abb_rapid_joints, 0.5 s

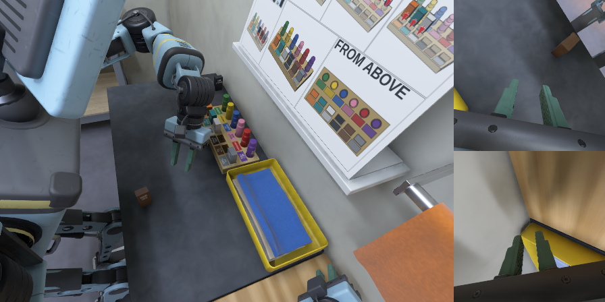R joints 117 69 -90 86 -64 37 -100, 656 -385 865, 62 49 -61, -71 0 -71, 20. L joints 137 21 -97 104 -57 72 -58, 409 -13 906, -30 -29 -91, -71 70 1, 33. Torso joints 309. Base. Camera 348 -407 1440, 29 58 -77, 93 -35 9
T_ROB_R: MoveAbsJ [117.0,68.8,-90.0,86.2,-63.8,37.1,-100.1], vmax, fine, tool0;
T_ROB_R: g_MoveTo 19.6;
T_ROB_L: MoveAbsJ [136.9,21.5,-96.8,103.6,-57.3,71.6,-57.7], vmax, fine, tool0;
T_ROB_L: g_MoveTo 33.5;
Set_torso [309.3];
Set_base [0.0,0.0,0.0];

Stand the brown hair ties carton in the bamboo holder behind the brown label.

T_ROB_R: MoveAbsJ [117.2,68.9,-89.9,86.3,-63.9,37.2,-99.9], vmax, fine, tool0;
T_ROB_L: MoveAbsJ [135.8,15.8,-93.1,107.4,-55.6,77.0,-67.8], vmax, fine, tool0;
Set_torso [308.1];
Set_base [0.0,0.2,0.0];
